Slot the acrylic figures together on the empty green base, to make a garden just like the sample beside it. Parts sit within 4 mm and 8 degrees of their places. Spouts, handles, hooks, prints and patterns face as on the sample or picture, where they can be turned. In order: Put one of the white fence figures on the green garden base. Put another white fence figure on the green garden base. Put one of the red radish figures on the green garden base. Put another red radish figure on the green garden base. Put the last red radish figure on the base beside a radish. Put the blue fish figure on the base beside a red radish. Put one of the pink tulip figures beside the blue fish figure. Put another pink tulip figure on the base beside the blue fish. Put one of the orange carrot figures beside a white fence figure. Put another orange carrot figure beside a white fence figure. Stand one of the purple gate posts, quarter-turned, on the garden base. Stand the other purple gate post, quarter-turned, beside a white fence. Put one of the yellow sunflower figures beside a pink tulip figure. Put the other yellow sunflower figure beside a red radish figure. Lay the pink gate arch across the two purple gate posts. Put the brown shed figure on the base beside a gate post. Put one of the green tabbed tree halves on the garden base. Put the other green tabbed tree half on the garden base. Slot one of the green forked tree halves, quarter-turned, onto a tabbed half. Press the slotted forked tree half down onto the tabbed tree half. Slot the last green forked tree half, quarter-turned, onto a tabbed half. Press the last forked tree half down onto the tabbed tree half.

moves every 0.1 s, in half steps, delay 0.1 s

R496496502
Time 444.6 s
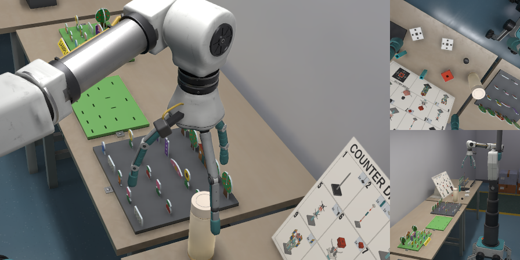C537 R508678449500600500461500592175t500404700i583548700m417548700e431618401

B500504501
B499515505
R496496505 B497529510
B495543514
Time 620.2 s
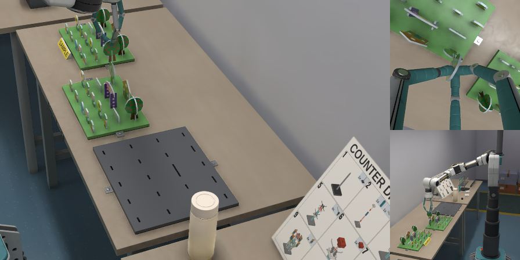C537 R453743679499600503460497592000t500492699i504502699m496503699e446656586

R497506503
R496508502499500502500
R496508502
R497510500
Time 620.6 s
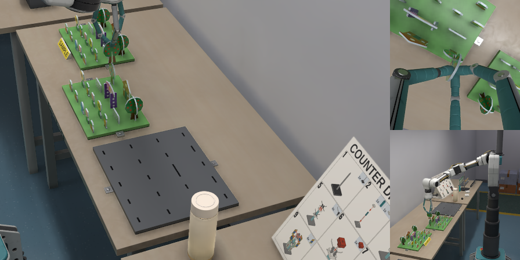C537 R453744679499600501461498592000t500492699i504502699m496503699e445656588

R497510500m526476482
R497512500
R497512500
R498516499i472475481
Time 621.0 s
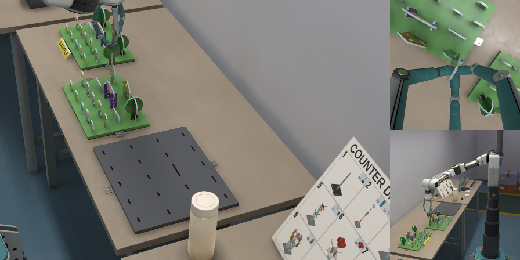C537 R453746679498600501461498592000t500492699i504502699m496502699e445657588

R498516499
R498516499
R498514499m525477483
R497516500
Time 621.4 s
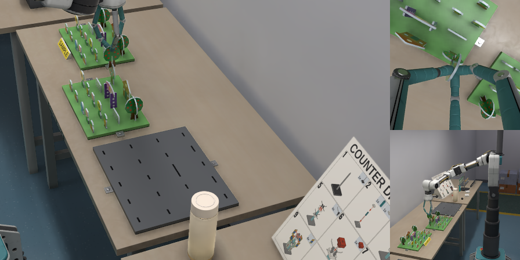C537 R453748679498600501461498592000t500492699i504502699m496502699e444658588

R497516500
R496516499
R497516500
R498516499
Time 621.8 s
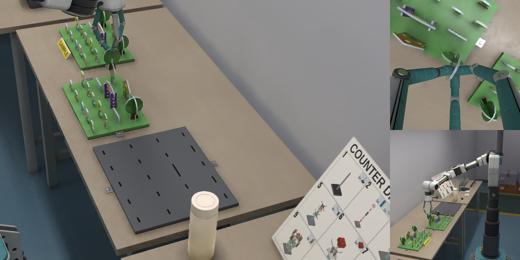C537 R453750679498600501461498592000t500492699i504502699m496502699e443659589

R498516499i473474482m524476484
R497514500
R496514499
R496516499
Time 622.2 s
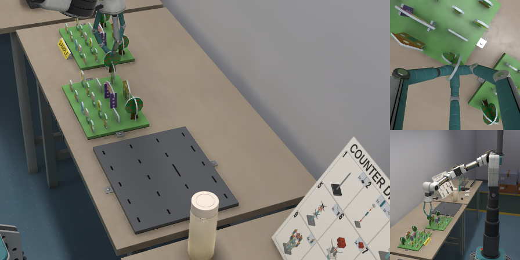C537 R453753680498600501461498592000t500491699i504502699m496502699e442661589

R496516499
R498516499
R498516499
R498516499
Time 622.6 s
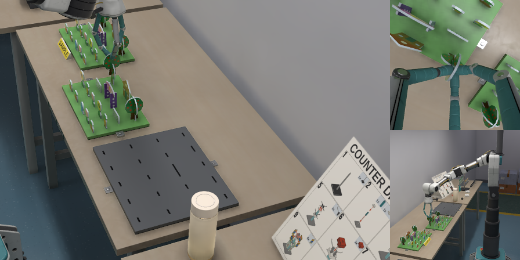C537 R453755679498600501461498592000t500491699i504502699m496502699e441662589

R496516499
R497514500
Ri474474482m523477484
R498506499
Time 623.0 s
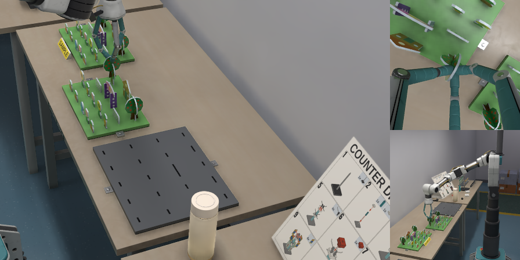C537 R453757680498600501461498592000t500491699i504501699m496502699e441662590

hold
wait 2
R497500500t500516494i487487492m512488493
Rt500501500i500500501m500500501
R496500502t500499500i501500500m499500500
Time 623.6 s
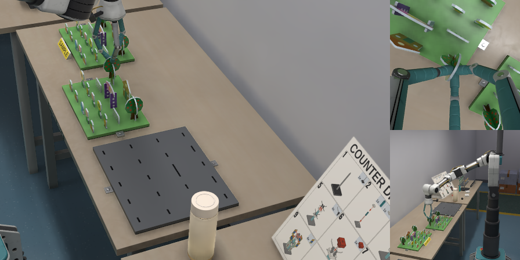C537 R453757679498600501461498592000t500491699i504502699m496502699e440663590

R497498500t500499500i501500500m499500500
R497490500t500499499i501500499m498500499
R497478500t500498499i502501499m498501499e509484502
R499468502t500494500i508504500m492504500
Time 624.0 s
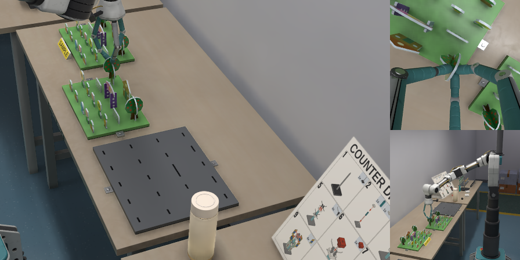C537 R452757680498600501461498592005t500488699i506503699m494503699e440663590

R499466502t500494500i508504500
R493474508t500498501i505503501m495503501
R493482515
R490492518t500502500
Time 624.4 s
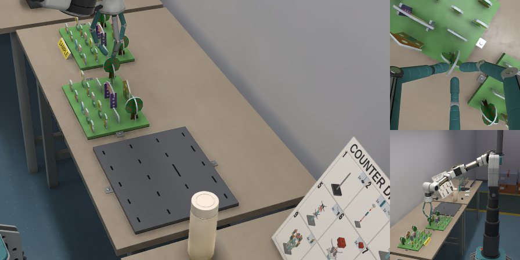C537 R452752681498600501461498592019t500483700i514508700m487507700e442659590

R494500513
R495508506
R496514502
R497520500
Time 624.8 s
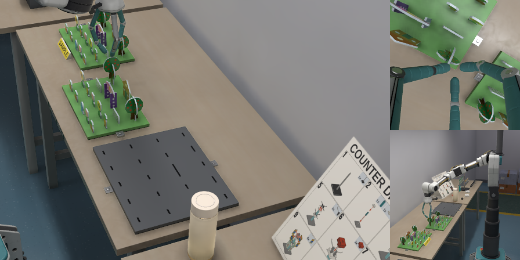C537 R452753682498600501461498592019t500484699i514508700m486508700e440660592

R497522500
R497524500
R497526500t500499501
R497524500
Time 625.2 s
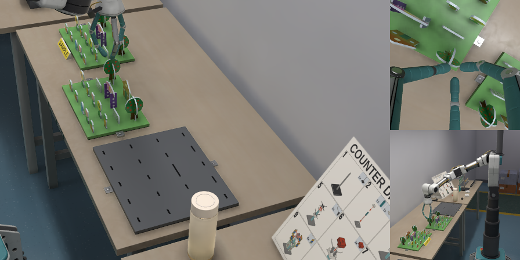C537 R452756682499600501461498592018t500485699i514508700m486508700e439661593

R494520500t500498501
R496516499
R496514499
hold
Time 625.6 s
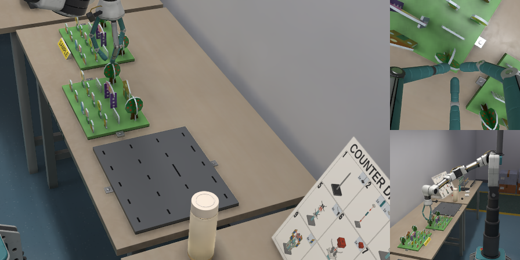C537 R452759682499600501461498592019t500485699i514508700m486508700e438662593

hold
hold
R497500500
R497490500t500497502
R497476500
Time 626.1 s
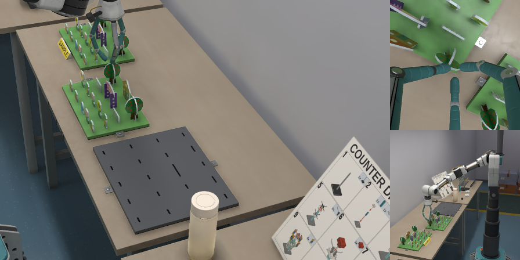C537 R452758682499600501461499592019t500484700i514508700m486508700e438662594

R496460499t500495501i502502500m498502500
R491432489t500493499i507505500m493505500
R485412474t500489499i511507500m488507500e549464461
R476404448t500486499i514508500m486508500
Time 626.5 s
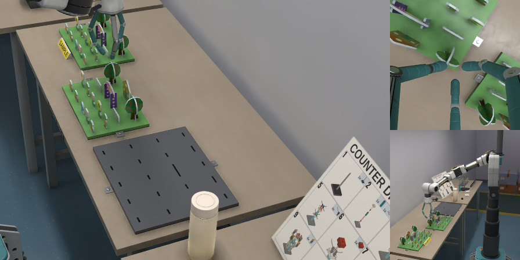C537 R451752682499600501461498592031t500477700i519511700m482511700e440661592

R466408426t500484500i515508500m485508500
R457422405t500484500i515508500m485508500
R454432394t500484500i515509500m485508500
R450446386t500484500i515509500m485509500
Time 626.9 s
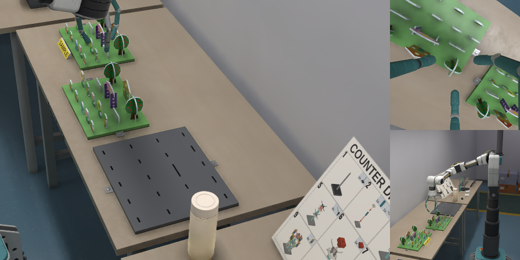C537 R445736667499600502461498592080t500453700i540523700m460523700e454655574

R446456382t500484500i515509500m485509500e543490397
R444464381t500484500i515508500m485509500
R444470381t500489500
R447476386i505503499
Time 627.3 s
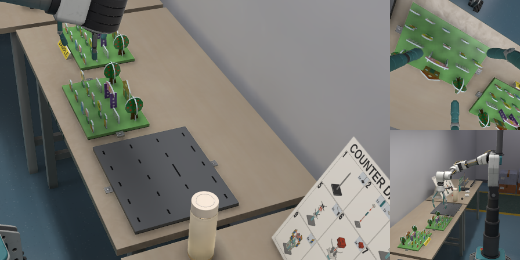C537 R437730648499600502461498592122t500432700i559533700m441534700e460654557

R451480395
R461486416
R471490441
R482494469
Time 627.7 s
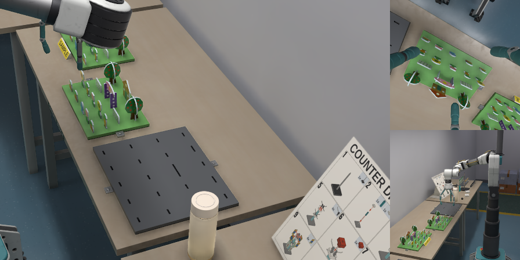C537 R430727633499600502461498592125t500431700i560535699m440534700e462654545

R490496487
hold
hold
hold
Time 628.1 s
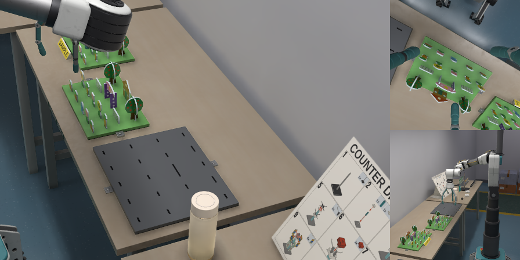C537 R429727631498600501461498592125t500431700i560535699m440534700e462654544

hold
hold
hold
hold
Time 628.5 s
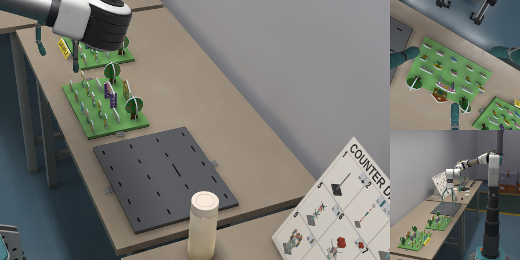C537 R429727631498600501461498592125t500431700i560535699m440534700e462654544

hold
hold
hold
hold
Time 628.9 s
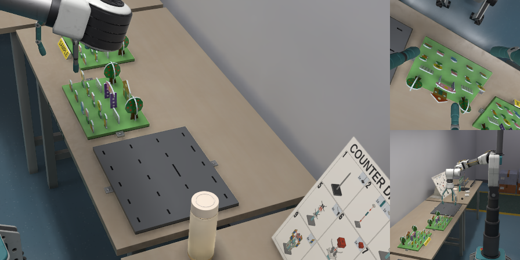C537 R429727631498600501461498592125t500431700i560535699m440534700e462654544

done
